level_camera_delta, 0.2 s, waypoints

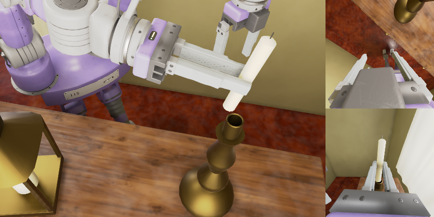R 112 276 259, 95 15 -28, -28 -2 -96, 17. L 162 428 464, 0 100 0, -83 0 -56, 80. Camera 654, 2 80 60, 100 -3 0

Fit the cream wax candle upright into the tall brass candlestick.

R513514493502503497483 L500500500
